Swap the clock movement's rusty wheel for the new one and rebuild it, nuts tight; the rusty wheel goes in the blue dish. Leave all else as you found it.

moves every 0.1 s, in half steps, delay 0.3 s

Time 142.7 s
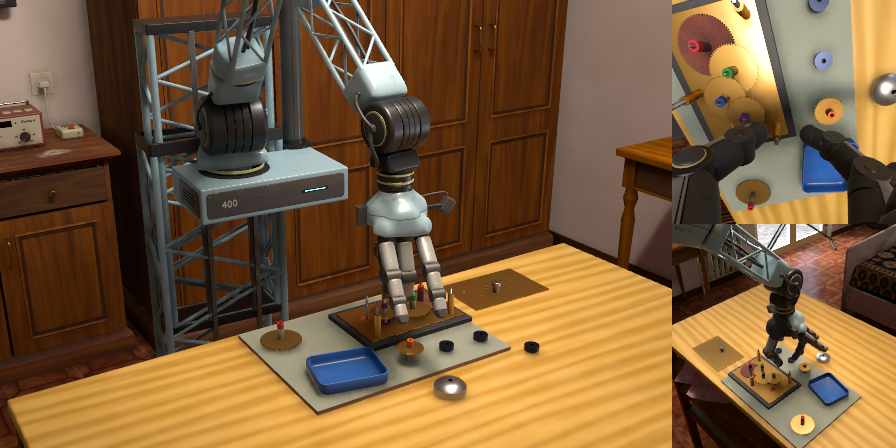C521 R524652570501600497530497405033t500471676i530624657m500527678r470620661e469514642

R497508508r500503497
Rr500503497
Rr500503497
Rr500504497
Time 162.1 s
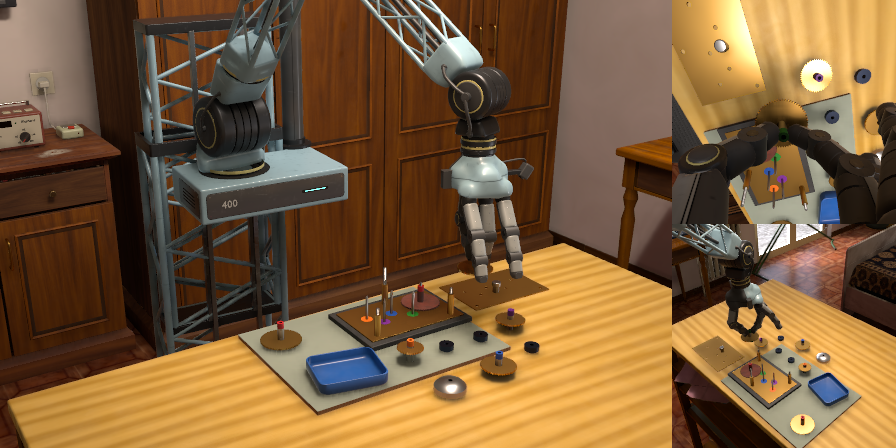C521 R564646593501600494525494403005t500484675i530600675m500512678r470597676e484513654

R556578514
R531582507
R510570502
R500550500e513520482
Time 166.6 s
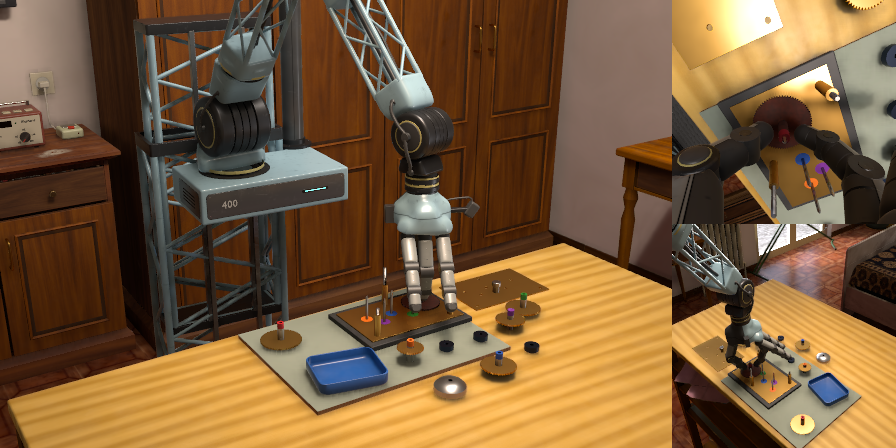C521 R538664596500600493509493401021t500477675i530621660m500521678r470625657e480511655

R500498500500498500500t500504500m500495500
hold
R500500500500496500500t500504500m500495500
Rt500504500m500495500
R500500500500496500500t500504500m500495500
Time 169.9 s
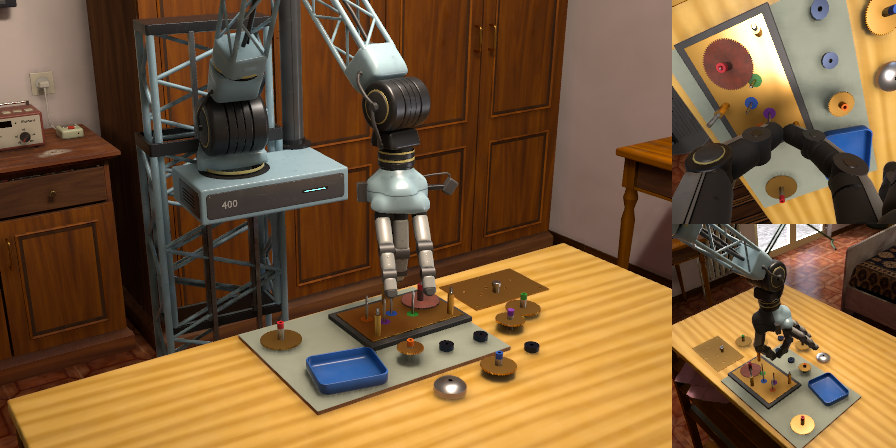C521 R527646577501600493512493401000t500487676i530618662m500508678r470619662e469508653

R536542563
R522552536
R507544516
R501522504
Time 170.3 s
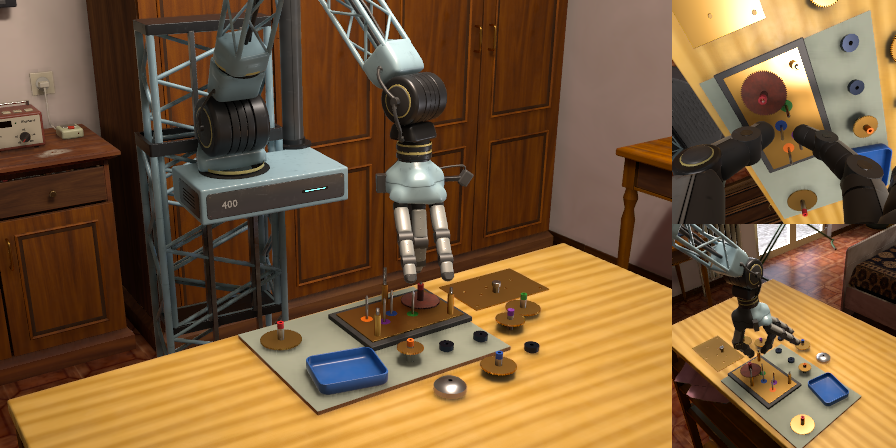C521 R536649593501600493513493401020t500477676i530625657m500520678r470625657e474506660

hold
hold
hold
R498516500500504500500
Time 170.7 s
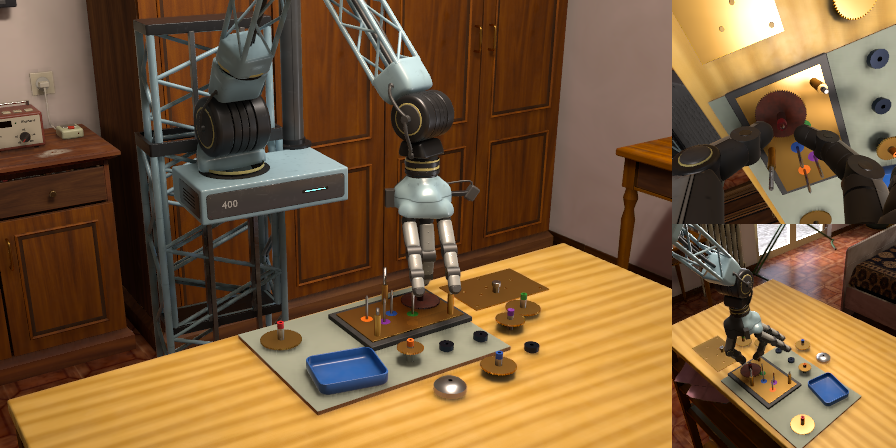C521 R538656596501600493513493401021t500476676i530625657m500521678r470625657e476508658

R498530500500508500500
R500538500500508500500
R500532498
R500518500
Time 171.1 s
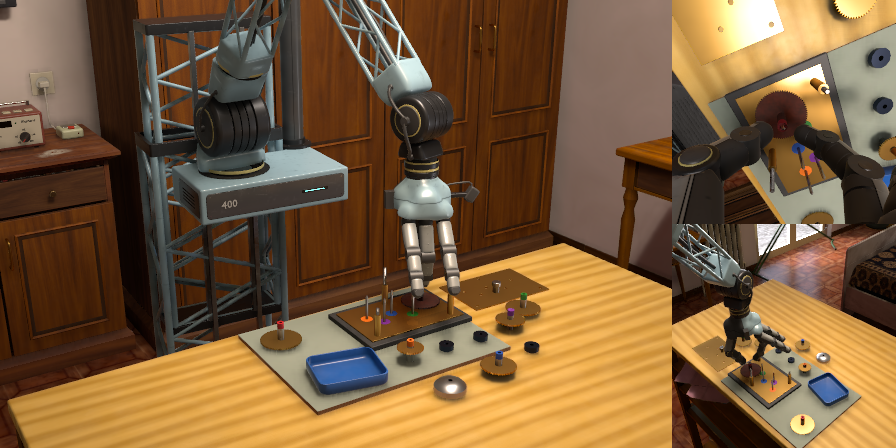C521 R538658596501600493511493401021t500476676i530625657m500521678r470625657e477508657

R500508500
hold
hold
R500498500500498500500t500504500m500497500
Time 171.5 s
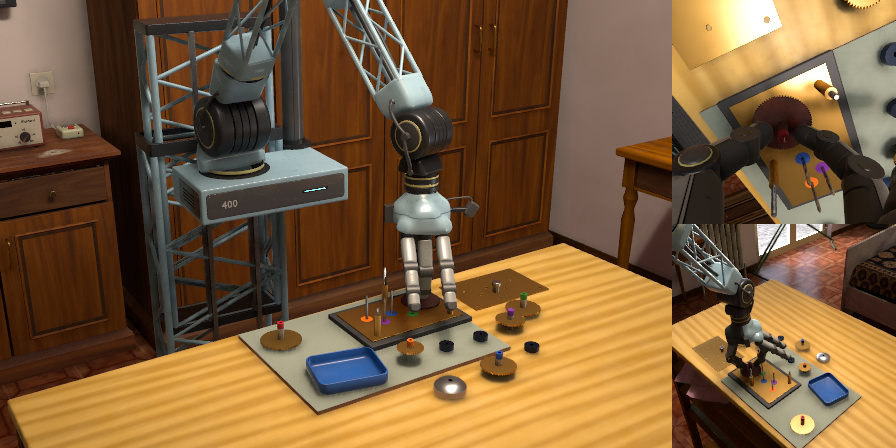C521 R538664596501600493508493401021t500476676i530625657m500521678r470625657e480511655

Rt500505500m500495500
R500500500500496500500t500505500
Rt500505500m500495500
R500500500500496500500t500505500m500495500
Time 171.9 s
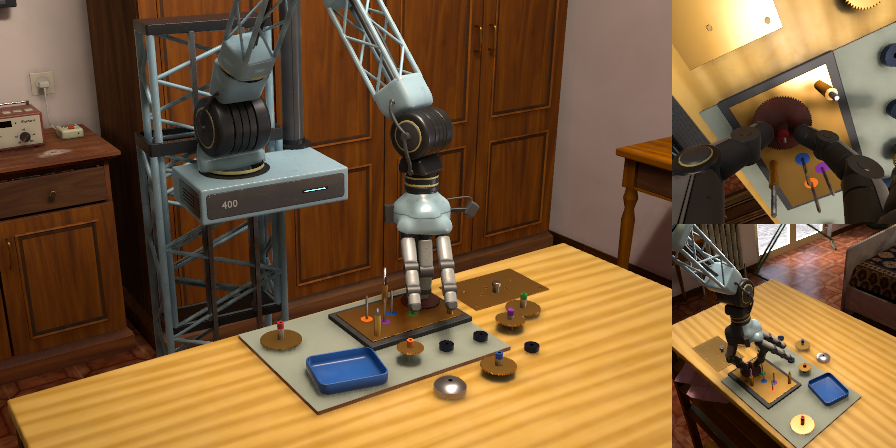C521 R538663596501600493509493401017t500479676i530625657m500519678r470625657e480511655

R498498500500496500500t500505500m500495500
Rt500500499m500498500
R500500500500498500500t500505498i500498502m500492497r500498502
R500500500500498500500t500510496i500493506m500485493r500494505
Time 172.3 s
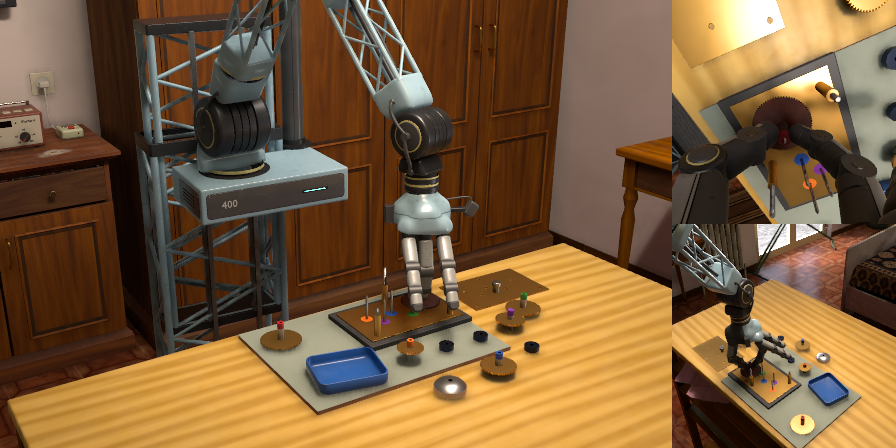C521 R538664596501600493511493401008t500483676i530625657m500514678r470625657e480511654

Rt500514494i500493506m500479490r500493506
Ri500492506r500493506
Ri500492506r500492506
Rt500513495i500492506r500492506
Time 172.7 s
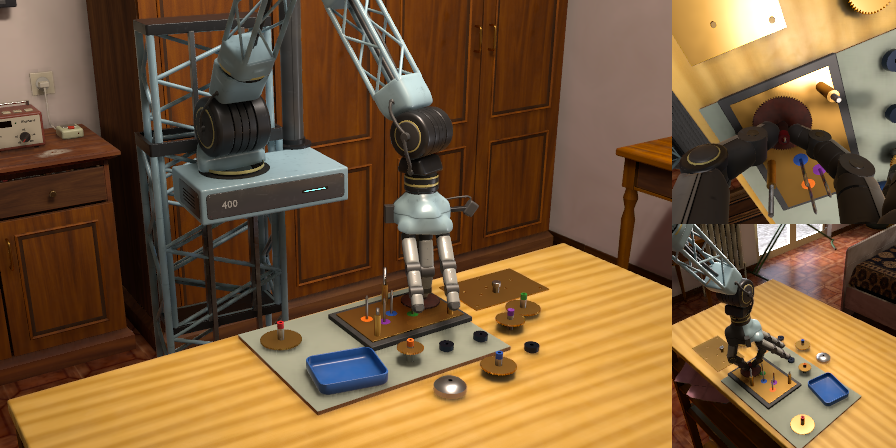C521 R538664596501600493513493401006t500484676i530621660m500513678r470621660e479511654

Ri500492505r500492506
Ri500492505r500492505
Ri500492505r500494504
Ri500492505r500498501
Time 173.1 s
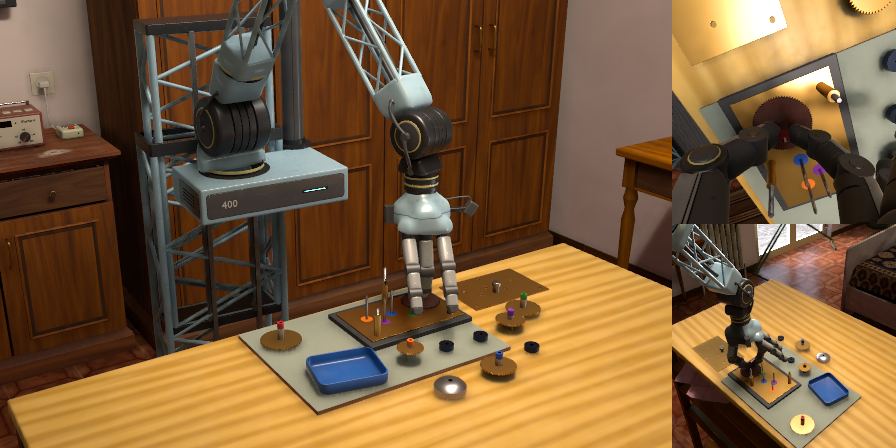C521 R538664596501600493513493401005t500485675i530612667m500513678r470612667e479511654

Ri500492504r500497502
hold
Ri500496502
Ri500496502r500499500
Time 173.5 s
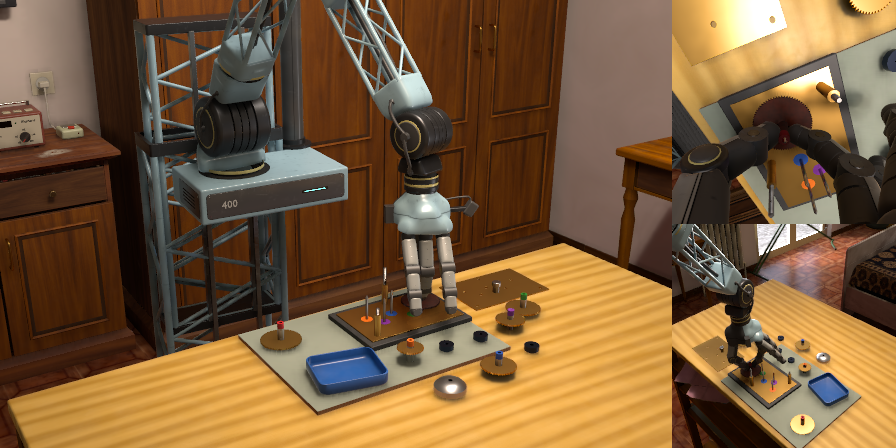C521 R538664596501600493513493401005t500485676i530602673m500513678r470606671e479511654

R500492500
R500482500
R500474500r500497501
R498470500r500496502
R498470500r500495502
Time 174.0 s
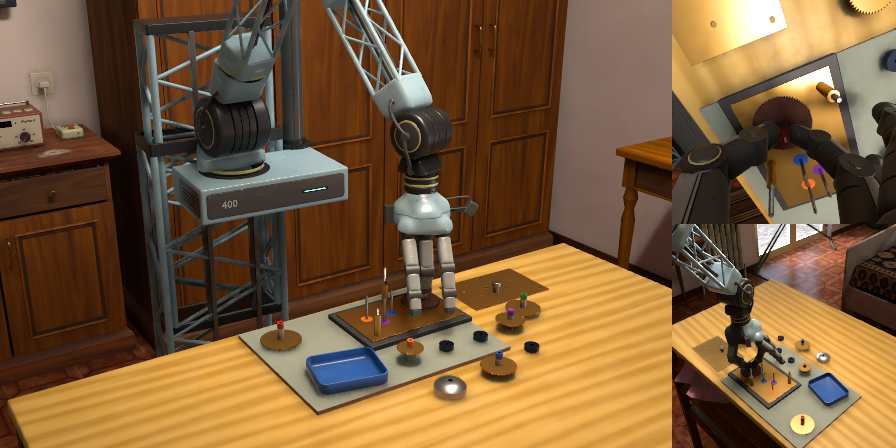C521 R538663596501600493513493401005t500484676i530595676m500513678r470603673e479510655

Rr500495502
hold
R500496500r500497501
hold
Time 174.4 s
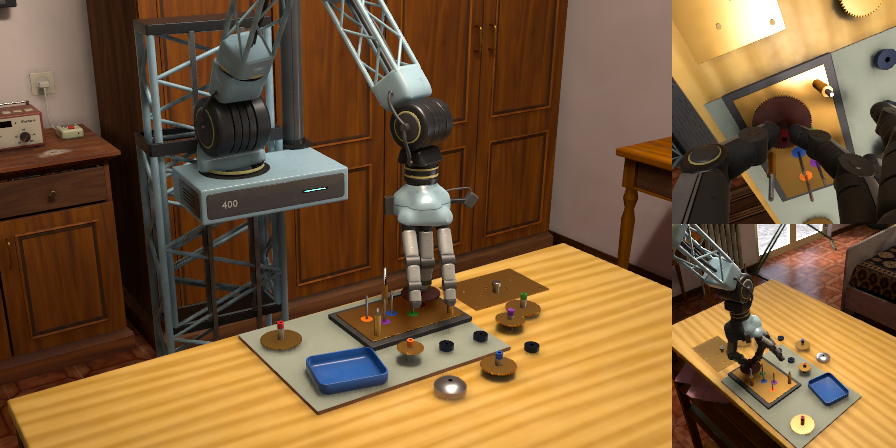C521 R538659596501600493513493401005t500484676i530595676m500513678r470599674e477509657

R500494500
R500486500
R500474500
R500466500
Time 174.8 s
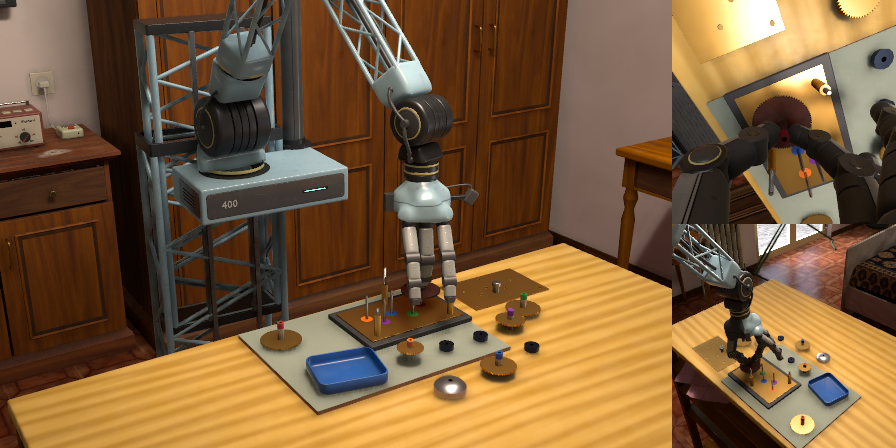C521 R538658596501600493513493401005t500484676i530595676m500513678r470595676e477509657

R500464500
R500466500
R497464495
R486468477
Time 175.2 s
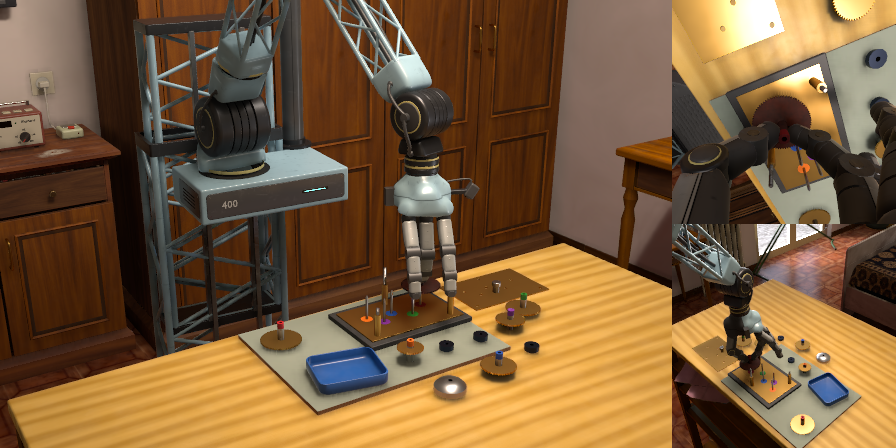C521 R538655596501600493513493401005t500484676i530595676m500513678r470595676e476508659

R472474452
R456482425
R445490407500502500500
R439496398
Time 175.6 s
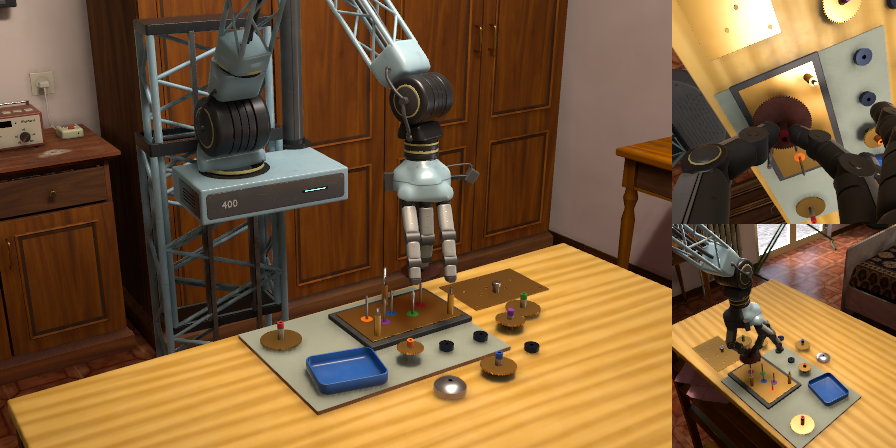C521 R537648595501600493513493401005t500485676i530595676m500513678r470595676e473506661

R439500396
R439500396
R439502396500502500500e477526443
R439502396e475528443
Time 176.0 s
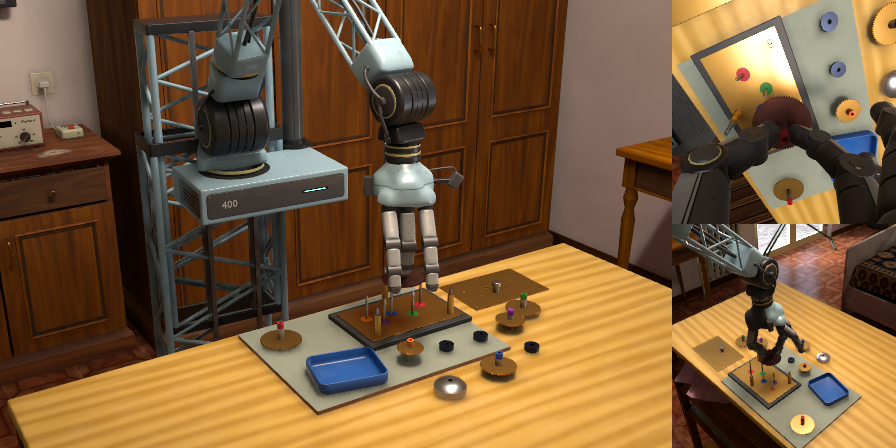C521 R527645578501600493512493401005t500485676i530595676m500513678r470595676e469507655

R439506398498502500500
R444522403
R450540414
R464556441
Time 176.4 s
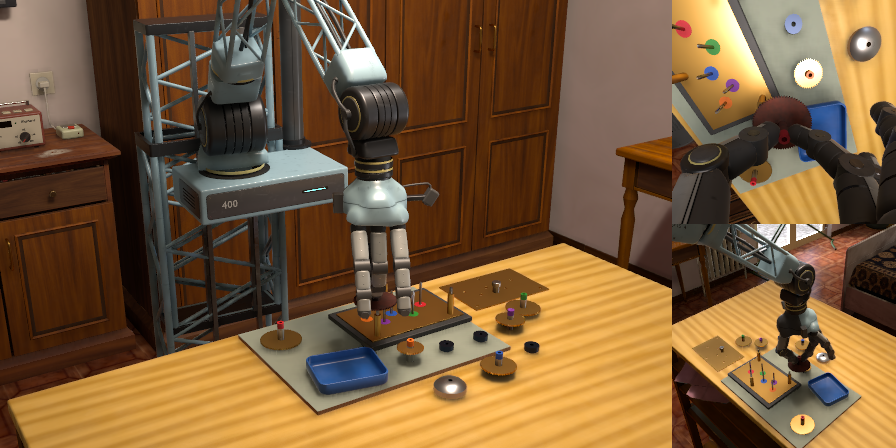C521 R514646554501600494511494401005t500485676i530595676m500513678r470595676e464514640

R481558470
R495538491
hold
hold
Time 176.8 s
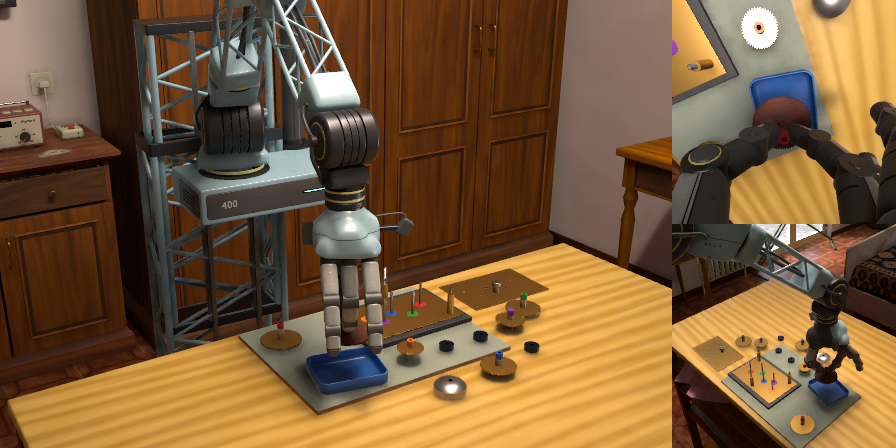C521 R505653540501600494511494401005t500485676i530595676m500513678r470595676e463521631

hold
hold
hold
R504510501500502500500
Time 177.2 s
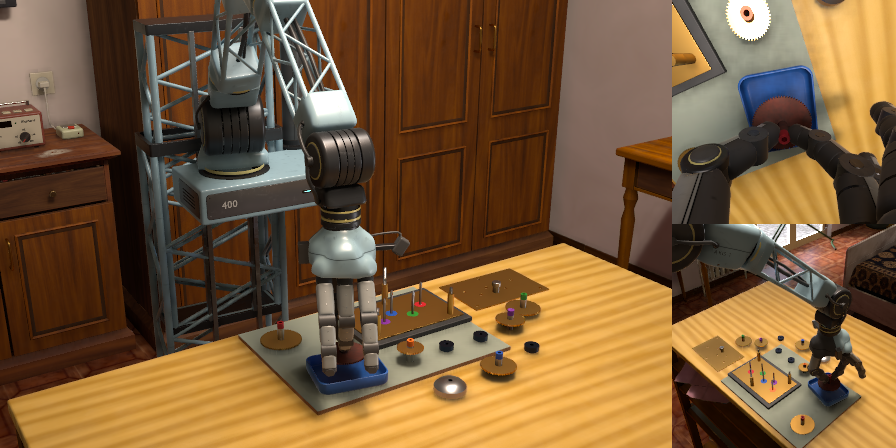C521 R504657539501600493511493401005t500485676i530595676m500513678r470595676e463523629

R508524501
R508532501
R502532502
R498526502
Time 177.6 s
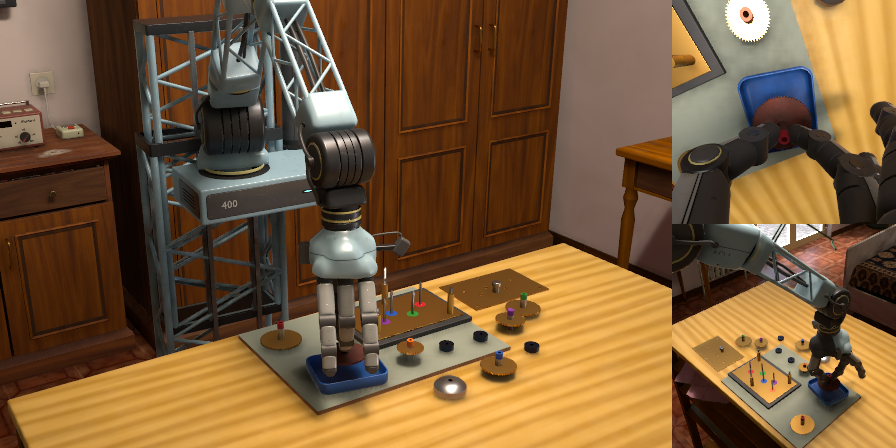C521 R505659539501600493510493401005t500485676i530595676m500513678r470595676e464523628

R498522500
R500512500
hold
hold
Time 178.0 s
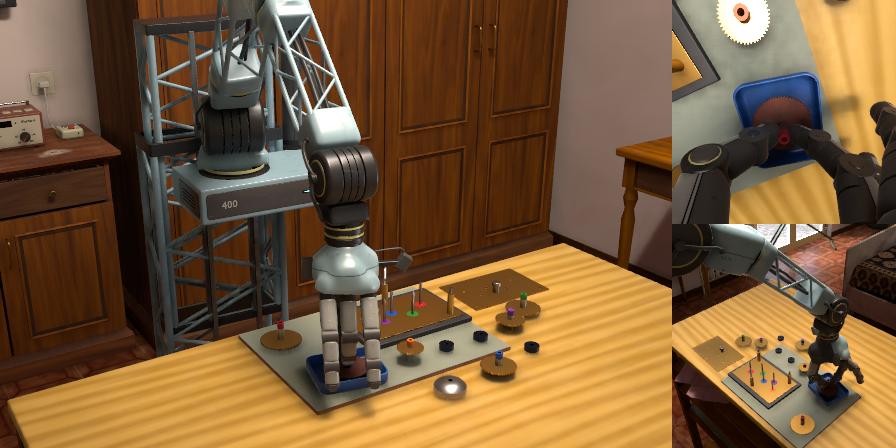C521 R505665539501600493510493401005t500485676i530595676m500513678r470595676e465526626

hold
R500500500
R500502500
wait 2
Rt500510496m500485494
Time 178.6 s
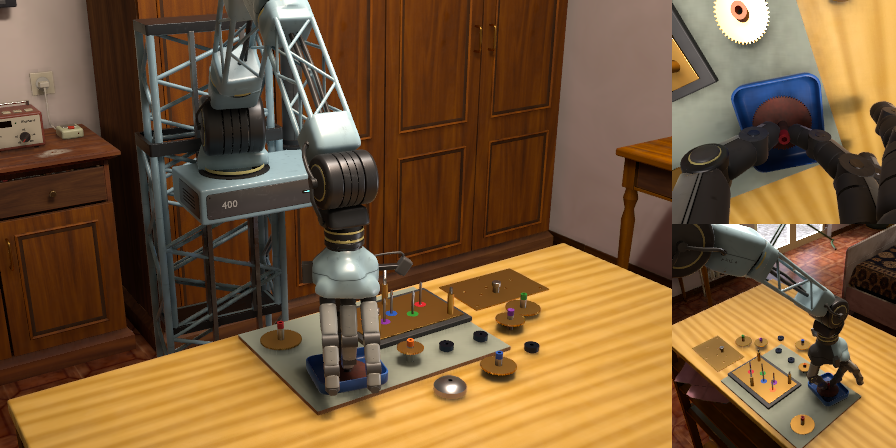C521 R505666539501600493510493401005t500485676i530595676m500513678r470595676e466526625

R500502500500502500500t500503499m500495498
R500502500500504500500t500499500m500501500
R500502500500504500500
R500500500500504500500t500499500
Rt500499500m500500499
R500488500t500497500m500502500
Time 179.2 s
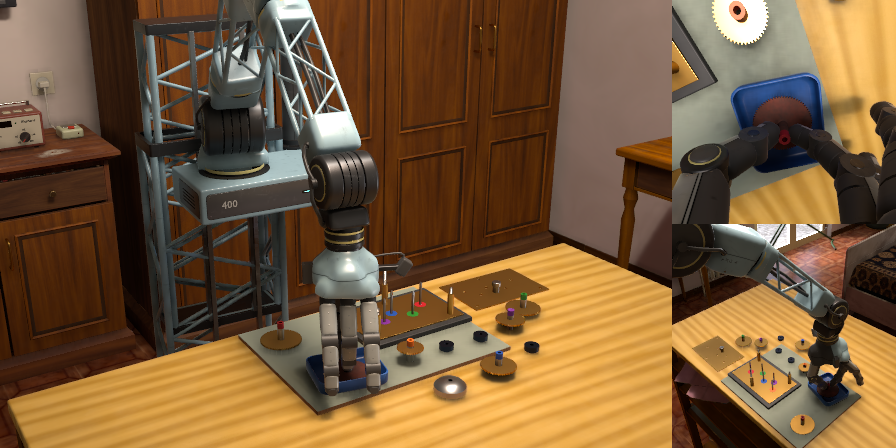C521 R505666539501600493509493401007t500484676i530595676m500514678r470595676e466526625

R500478500t500493500i500510495m500507500r500510495
R500468500i500517491r500517491
R497466504t500496500i500517490r500517491
R483464517i500515490m500501500r500516489
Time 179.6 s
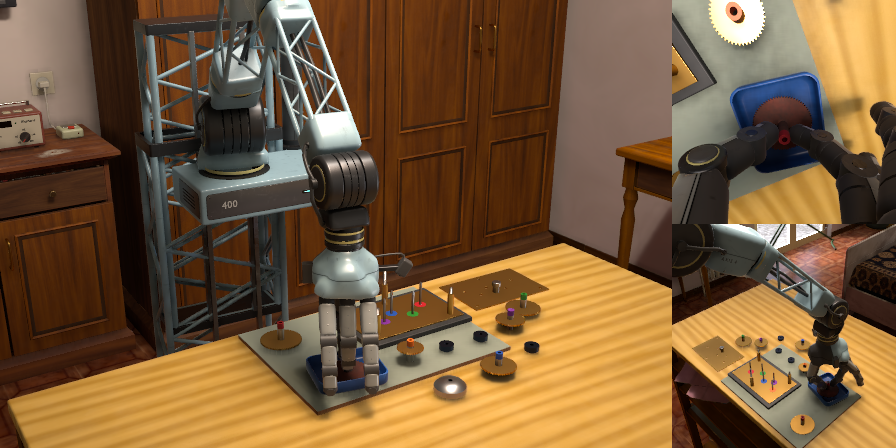C521 R505666539501600493507493400010t500482676i530595676m500515678r470595676e466526626

R464466534500502500500i500512491r500514490
R444474553500504500500i500511491r500511491
R434486564500506500500
R431496569502506500500i500504496r500502498
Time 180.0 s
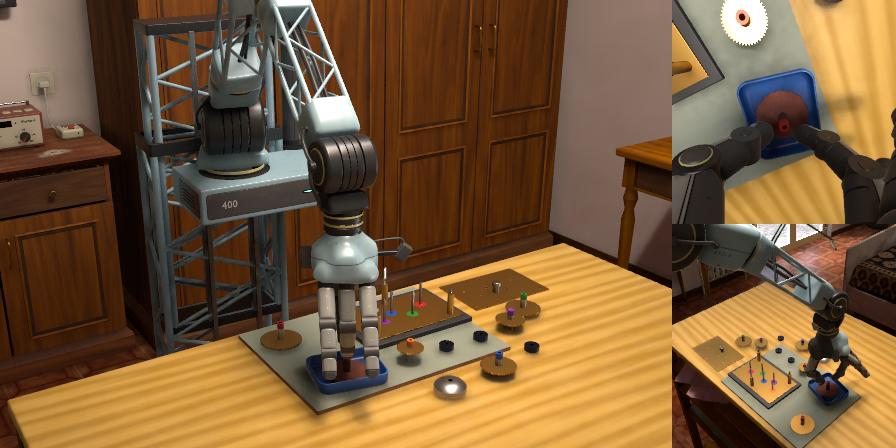C521 R504659540501600493507493401022t500477676i530613666m500522678r470613666e465523629

R429500569502506500500i500502498
R430504567502506500500r500503497
R434508564502506502500r500505496
R449516550
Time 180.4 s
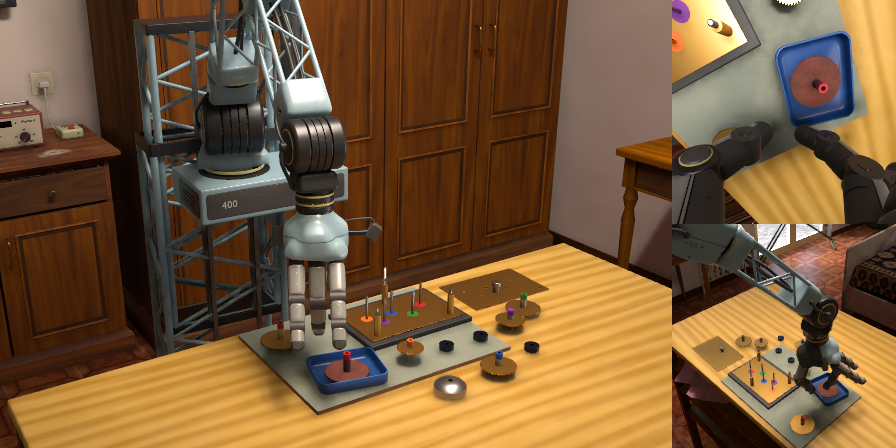C521 R492656552501600492504492400021t500477676i530623658m500521678r470620661e458514639

R466522535
R483518517
R493508505500500500500
Rr500502498
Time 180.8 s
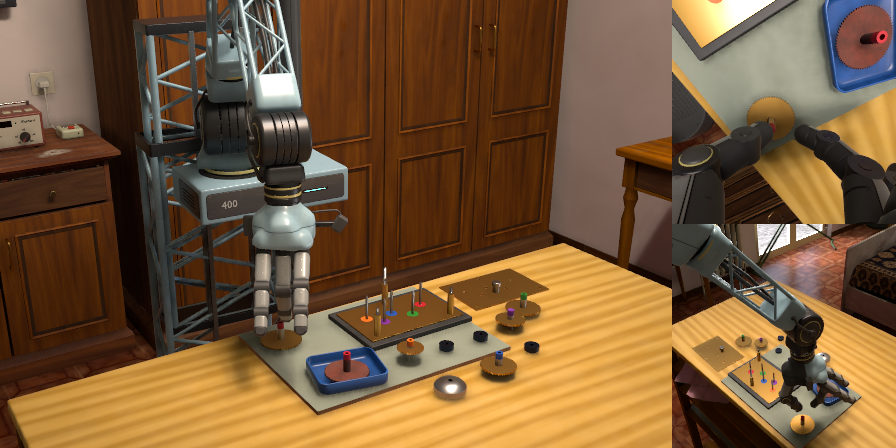C521 R479658565500600493500493400021t500477676i530624657m500521678r470623659e453508647

hold
hold
hold
hold
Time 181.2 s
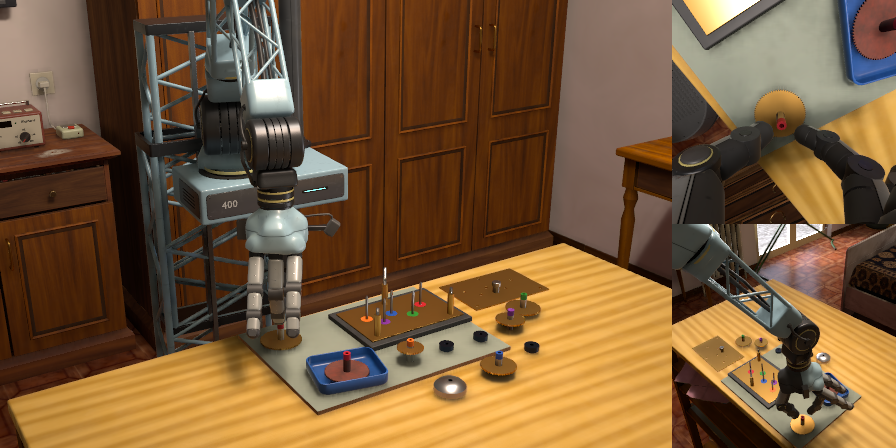C521 R477660566500600493500493400021t500477676i530624657m500521678r470623659e453508647

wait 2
R500514502500506500500
R499526504500512500500
R499532504
R500526500
R500516500
R500508500
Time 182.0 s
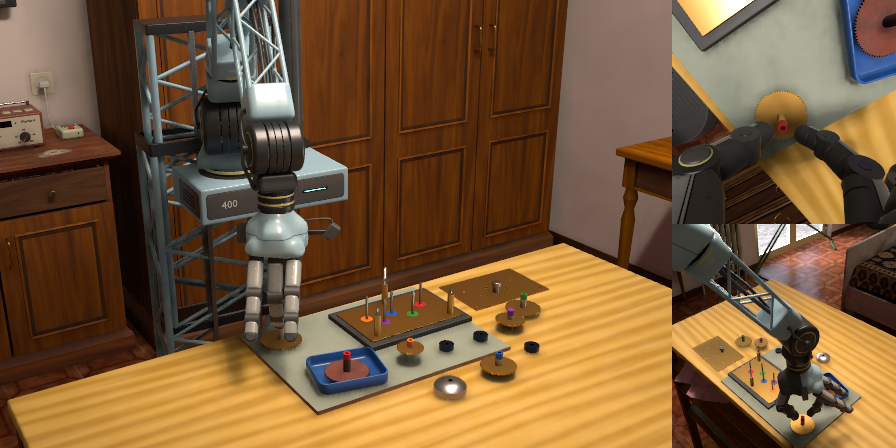C521 R477663566499600493495493400021t500477676i530624657m500521678r470623659e454510645

hold
hold
Rt500504500m500496500r500502498
R500500500500498500500t500506500m500495500
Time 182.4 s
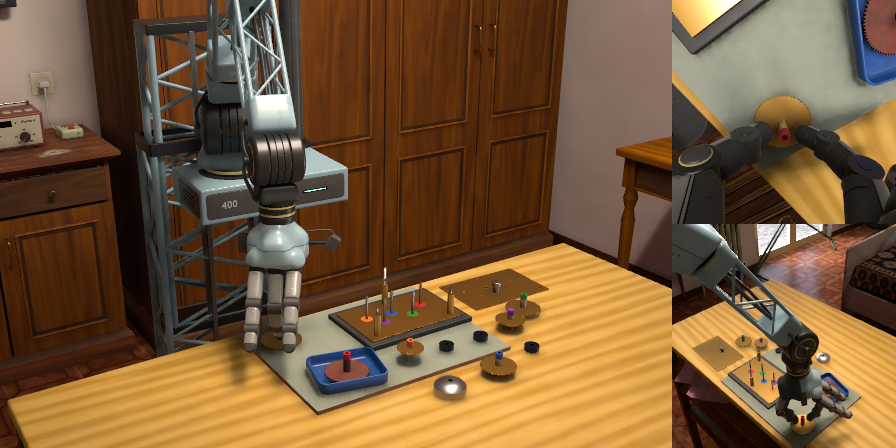C521 R477666567499600493495493400021t500477676i530624657m500521678r470623659e455511643

R500500500500496500500m500495500
R500500500500496500500t500506500m500495500
R500498500500496500500t500506500m500495500
R500498500t500506500m500495500
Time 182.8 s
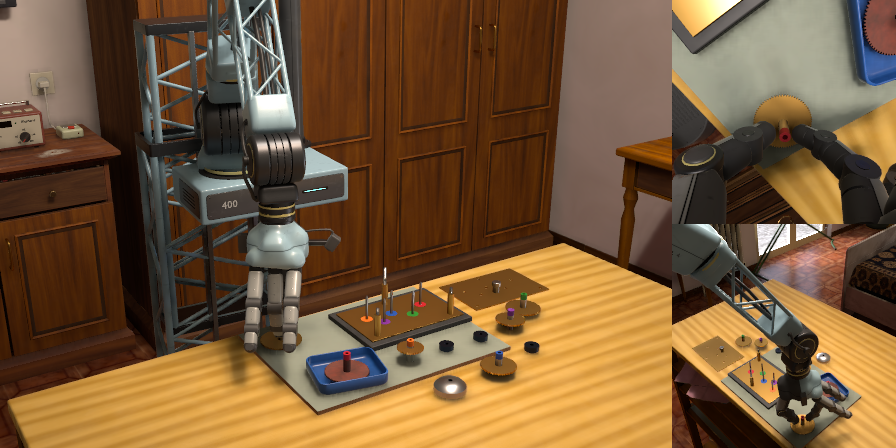C521 R477666567500600493496493400014t500480676i530624657m500518678r470622659e455511643

R500500500500496500500t500503499m500495498r500502498
Rt500506497i500495504m500489495r500499501
R500500500t500509495i500493506m500483492r500495504
Rt500510495i500492506r500492506
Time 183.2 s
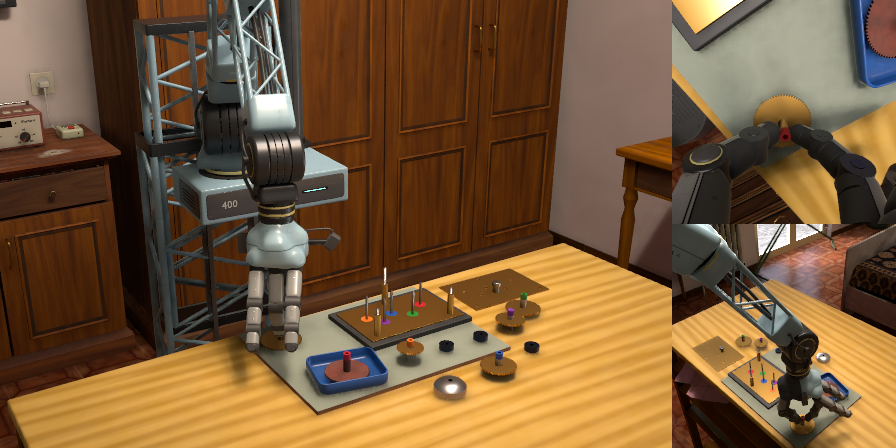C521 R477666566500600493499493400007t500485677i530624657m500515679r470622660e454511643

Rt500511495i500492506m500483493r500491507
Ri500492506r500492506
Ri500492505r500492505
R500488500i500492505r500495503
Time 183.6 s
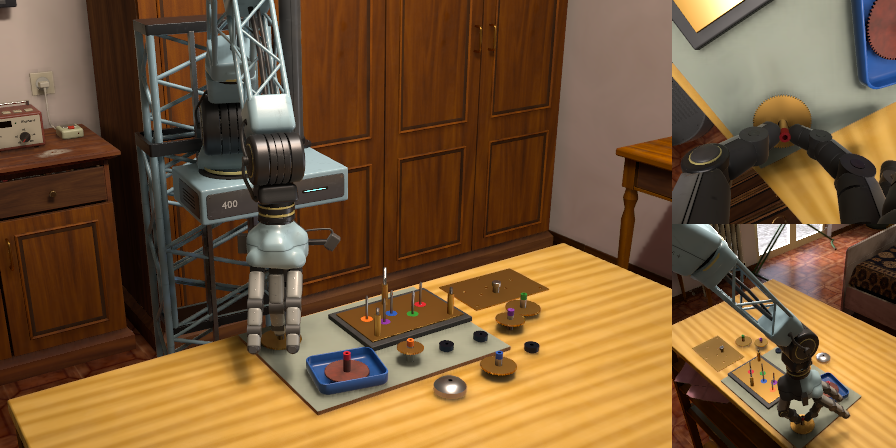C521 R477666566500600493499493400005t500485676i530617663m500514678r470615665e454511643

R500470500i500492505r500496502e485488516
R504442501i500492505r500494503e482478533
R508416503500498500500i500492504e485470552
R526406513i500491504r500494503
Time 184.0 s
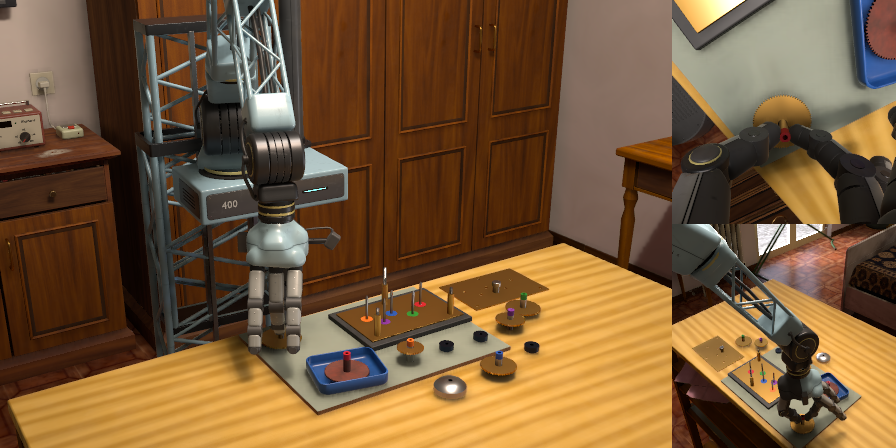C521 R477665566500600493499493400005t500485676i530607669m500514678r470607670e454510644

R549412525500496500500i500493503r500494503
R573436535502496500500
R588462542502494500500t500510496r500495502
R597484547502494500500
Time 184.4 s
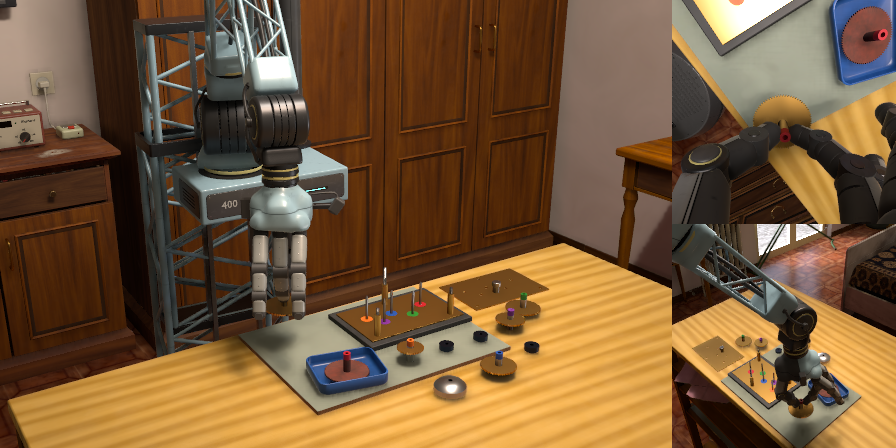C521 R480649568500600493500493400005t500485676i530597675m500514678r470600674e451505653

R601496548500494500500
R603500550500494498500
R601500550500492498500
R599500548
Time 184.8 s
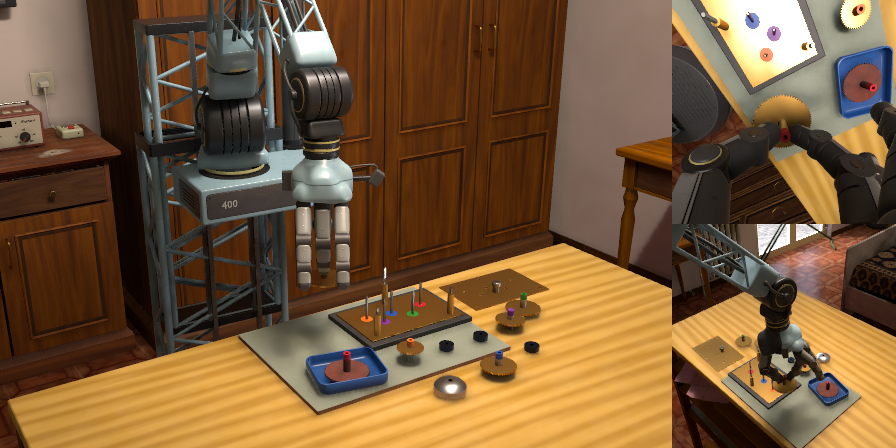C521 R498642577500600493504493400005t500485676i530595676m500514678r470595676e455502661

R601500548500494500500
R601508550502494500500
R599516550502492498500
R580530540500494498500
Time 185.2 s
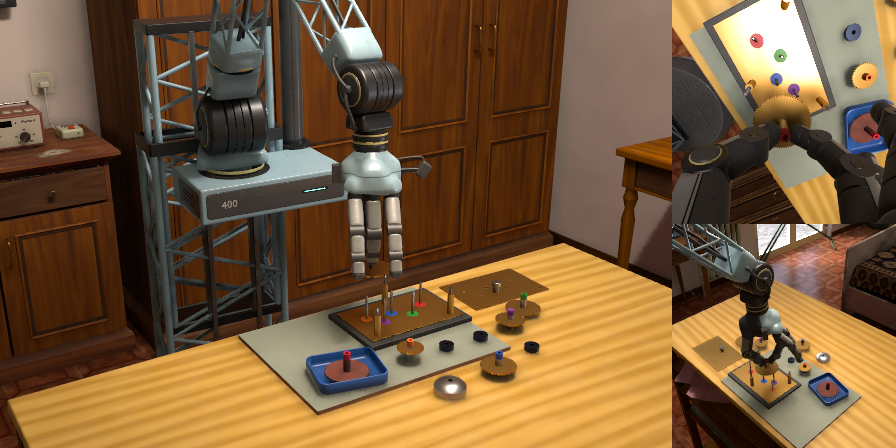C521 R518642586500600493508493401005t500485676i530595676m500514678r470594676e462502663

R554540526
R526538515
R510522504
hold
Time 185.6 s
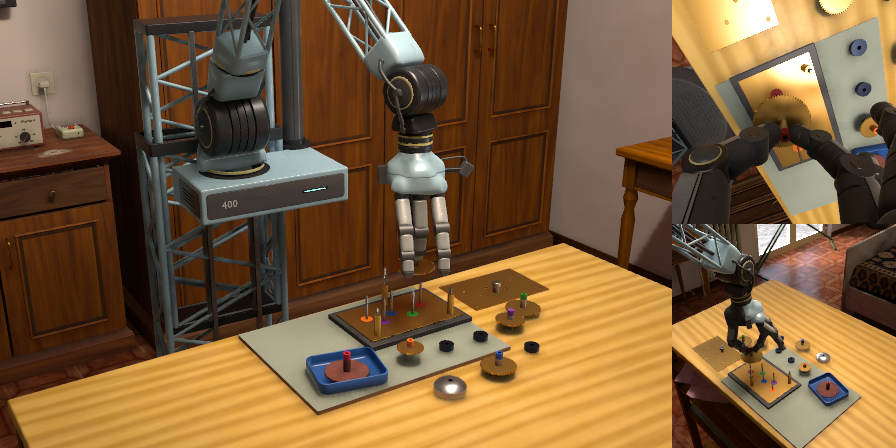C521 R536646595501600493513493401005t500485676i530595676m500514678r470594676e470504662

hold
R498506500
R498512500
R498516500
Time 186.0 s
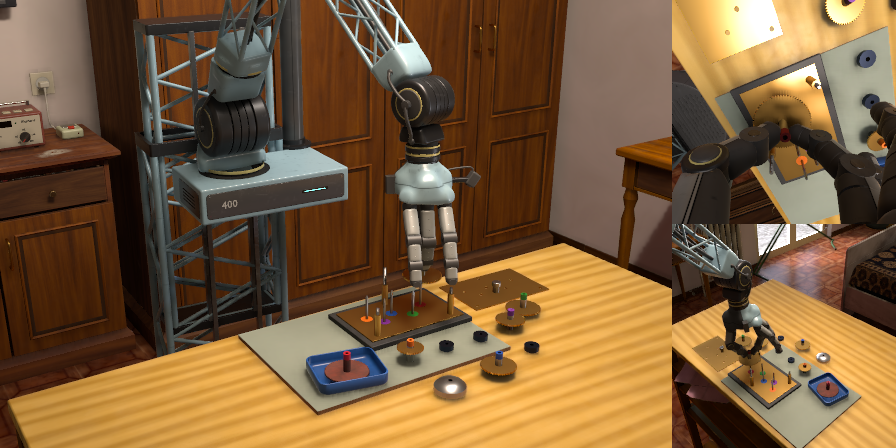C521 R538650596501600493513493401005t500485676i530595676m500514678r470594676e473506660

R500514500
hold
hold
hold
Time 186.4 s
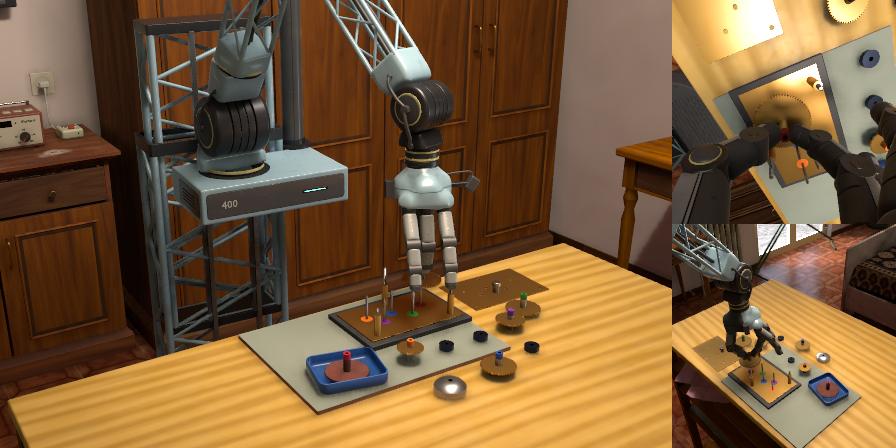C521 R538653596501600493513493401005t500485676i530595676m500514678r470594676e474507659

R500516500
R500532500
R500542500
R498540500e510514475
